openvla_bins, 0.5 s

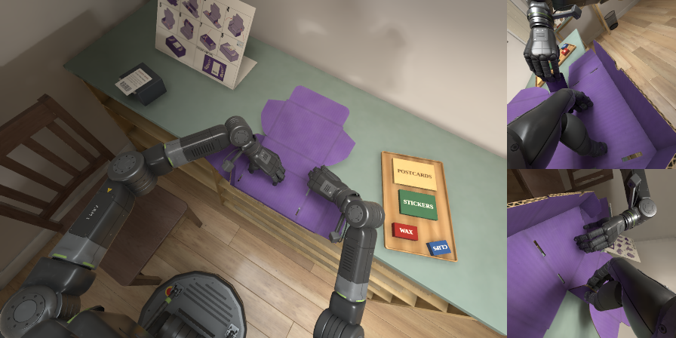R 214 37 801, 19 -19 96, -87 -49 7, 0, tips 14 38 124, 21 51 125, 4 52 125, -12 51 122, -27 49 109. L 36 26 850, -4 40 91, -90 -41 14, 77, tips 15 0 124, 21 -92 126, 4 -92 125, -12 -94 121, -28 -95 107. Base. Camera 1602, 5 -40 -91

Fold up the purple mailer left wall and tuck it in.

110 150 130 115 144 136 0 129 128 128 128 128 128 128 128 128 128 128 128 128 128 128 128 128 128 128 128 128 203 128 128 128 128 128 128 128 128 128 128 128 128 128 128 128 128 128 128
